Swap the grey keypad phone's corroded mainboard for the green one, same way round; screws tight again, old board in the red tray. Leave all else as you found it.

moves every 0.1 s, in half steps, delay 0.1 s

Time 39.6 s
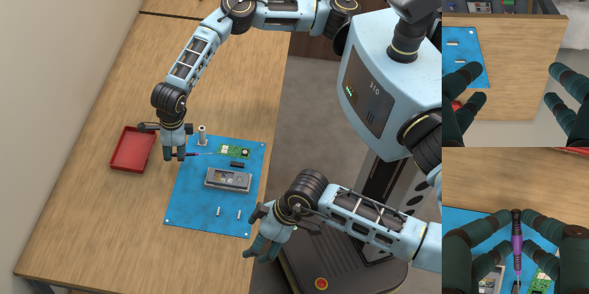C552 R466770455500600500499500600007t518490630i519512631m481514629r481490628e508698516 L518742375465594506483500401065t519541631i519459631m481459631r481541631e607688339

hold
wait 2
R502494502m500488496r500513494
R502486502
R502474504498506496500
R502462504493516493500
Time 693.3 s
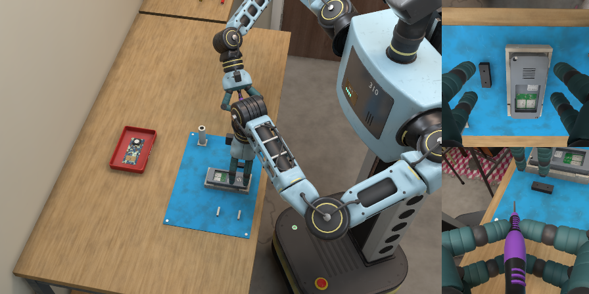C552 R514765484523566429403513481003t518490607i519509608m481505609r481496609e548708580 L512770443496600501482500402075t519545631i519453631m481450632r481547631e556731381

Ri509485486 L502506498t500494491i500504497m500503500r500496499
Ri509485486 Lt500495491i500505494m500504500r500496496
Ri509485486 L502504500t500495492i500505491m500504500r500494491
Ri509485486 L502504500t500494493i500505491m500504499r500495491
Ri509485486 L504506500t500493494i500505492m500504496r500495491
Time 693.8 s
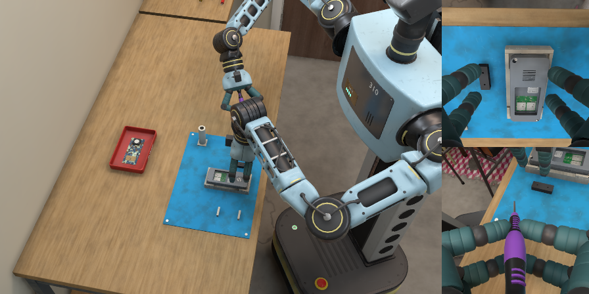C552 R514765484523566429403513481003t518490607i519509608m481505609r481496609e548708580 L512771443496600501482500402058t519536618i519461623m481455631r481539624e556731381

Ri509485486 L504506498t500493494i500506493m500505493r500495493
Ri509485486 L504506498t500494495i500507494m500505491r500494494
Ri509485486 L502506498t500496496i500507494m500505491r500493494
Ri509485486 Lt500497497i500506495m500505492r500494494
Ri509485486 L502504500t500497498i500504496m500506493r500495495
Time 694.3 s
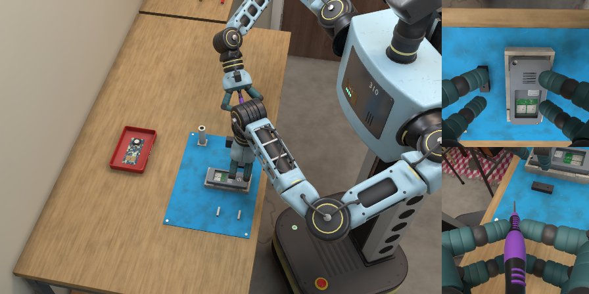C552 R514765484523566429403513481003t518490607i519509608m481505609r481496609e548708580 L512773443496600501482500402040t519527611i519471614m481463620r481530615e556732380

Ri509485486 L502504500t500497498i500503497m500507494r500496496
Ri509485486 L504506500t500496499i500502497m500507494
Ri509485486 L504506498t500496499i500503497m500506495r500497497
Ri509485486 L504506498t500495500i500503498m500504496r500497498
Ri509485486 L502506498t500495500i500504499m500503497r500496499
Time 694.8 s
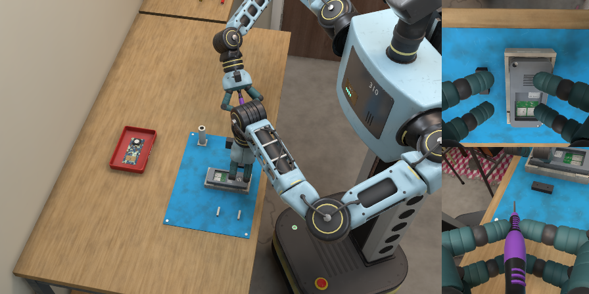C552 R514765484523566429403513481003t518490607i519509608m481505609r481496609e548708580 L512774443496600501482500402029t519521609i519475609m481472612r481525610e556732380

Ri509485486 Lt500495500i500505500m500503498r500496500
Ri509485486 L502506500t500495500i500505500m500503498r500495500
Ri509485486 L502506500t500495500i500505500m500503499r500495500
Ri509485486 L502508500t500495500i500505500m500503499r500495500
Ri509485486 L502508500t500496500i500505500m500504500r500495500
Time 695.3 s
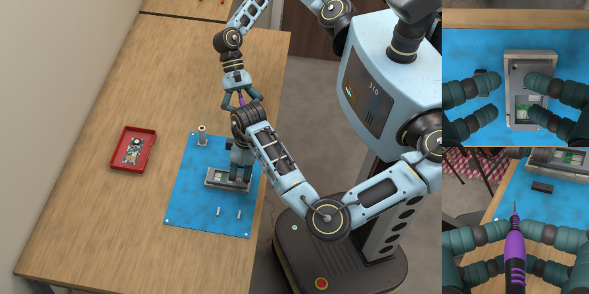C552 R514765484523566429403513481003t518490607i519509608m481505609r481496609e548708580 L512775443496600501482500402015t519513609i519482609m481476610r481519609e557733381

Ri509485486 L502508498t500497500i500505500m500505500r500495500
Ri509485486 L502506498i500505500m500505500r500495500
Ri509485486 L502506498i500505500m500505500r500495500
Ri509485486 Lm500505500r500496500
Ri509485486 L504504500m500505500
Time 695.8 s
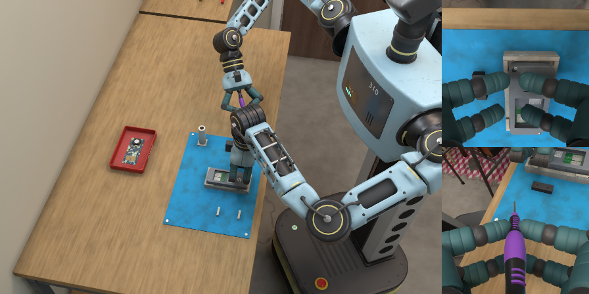C552 R514765484523566429403513481003t518490607i519509608m481505609r481496609e548708580 L511777443496600501482500402005t519510609i519489609m481483609r481512609e557733381

Ri509485486 Lm500505500
Ri509485486 Lm500505500
Ri509485486
Ri509485486
Ri509485486
Ri509485486
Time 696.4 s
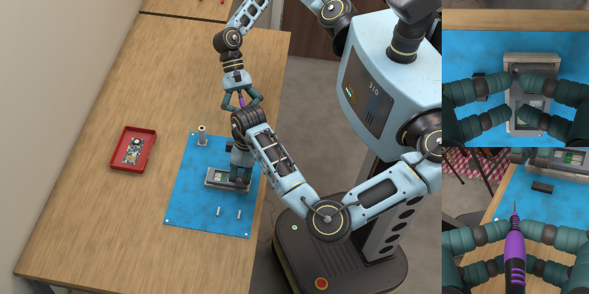C552 R514765484523566429403513481003t518490607i519509608m481505609r481496609e548708580 L512777443496600501482500402004t519510609i519490609m481490609r481510609e557734380

Ri509485486
Ri509485486
Ri509485486 L500502496
Ri509485486 L500504496
Ri509485486 L500506496
Ri509485486 L502508498
Ri509485486 L502508498
Ri509485486 L502508498
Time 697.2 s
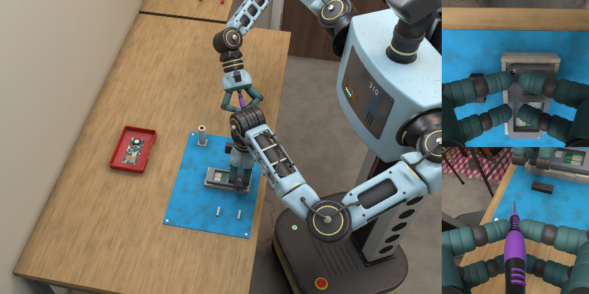C552 R514765484523566429403513481003t518490607i519509608m481505609r481496609e548708580 L511779443496600501482500402004t519510609i519490609m481490609r481510609e557734380

Ri509485486 L502506498
Ri509485486 L502504500
Ri509485486 L502504500
Ri509485486
Ri509485486
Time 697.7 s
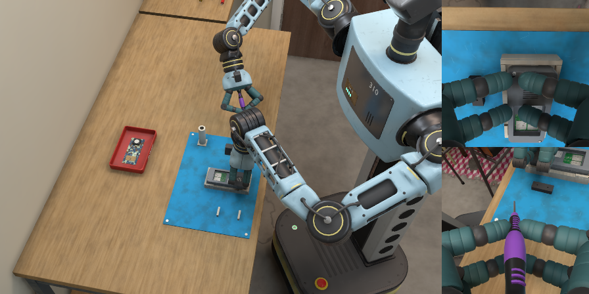C552 R514765484523566429403513481003t518490607i519509608m481505609r481496609e548708580 L511780443496600501482500402004t519510609i519490609m481490609r481510609e557734380

Ri509485486 L504502498
Ri509485486
Ri509485486
Ri509485486
Ri509485486
Ri509485486
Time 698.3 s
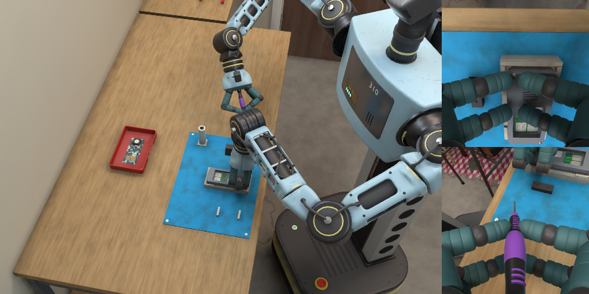C552 R514765484523566429403513481003t518490607i519509608m481505609r481496609e548708580 L511780443496600501482500402004t519510609i519490609m481490609r481510609e558735380

Ri509485486
Ri509485486
Ri509485486
Ri509485486 L502500500
Ri509485486 Lt500499501i500501500m500501500r500499500
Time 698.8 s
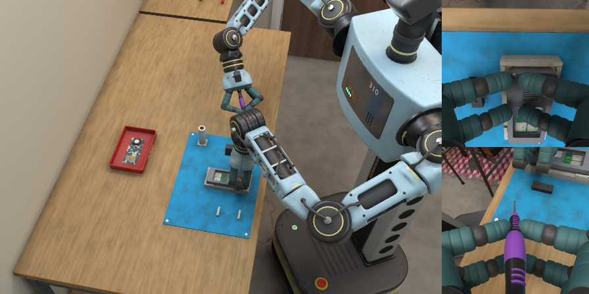C552 R514765484523566429403513481003t518490607i519509608m481505609r481496609e548708580 L511780443496600501482500402004t519510609i519490609m481490609r481510609e558735380

Ri509485486 Lt500495500i500505500m500505500r500495500
Ri509485486 L502502500
Ri509485486 Lt500496500i500499500m500505500r500495500
Ri509485486 Lt500497497i500507495m500506495r500494495
Ri509485486 Lt500493493i500513489m500512488r500488488
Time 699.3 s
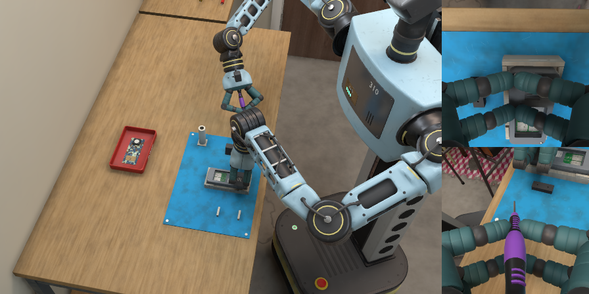C552 R514765484523566429403513481003t518490607i519509608m481505609r481496609e548708580 L511780443496600501482500402000t519505609i519491609m481494610r481506610e557735381

Ri509485486 Lt500491490i500518484m500516483r500485483
Ri509485486 Lm500514485r500486485
Ri509485486 Lt500491492i500516486m500515486r500485486
Ri509485486 Lt500491493i500515487r500485487
Ri509485486
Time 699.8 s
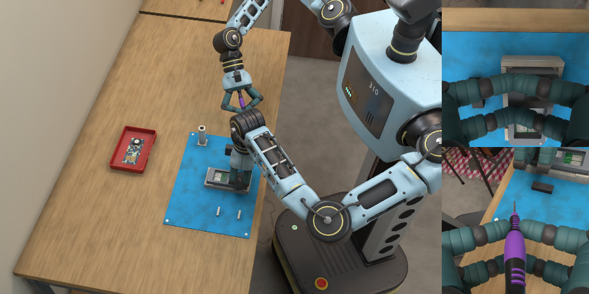C552 R514765484523566429403513481003t518490607i519509608m481505609r481496609e548708580 L511780443496600501482500402000t519504606i519494607m481495607r481505607e558735381

Ri509485486
Ri509485486
Ri509485486
Ri509485486
Ri509485486
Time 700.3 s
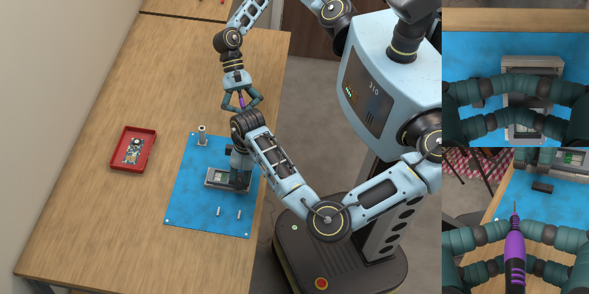C552 R514765484523566429403513481003t518490607i519509608m481505609r481496609e548708580 L511780443496600501482500402000t519504606i519494607m481495607r481505607e558735381

Ri509485486
Ri509485486
Ri509485486
Ri509485486
Ri509485486
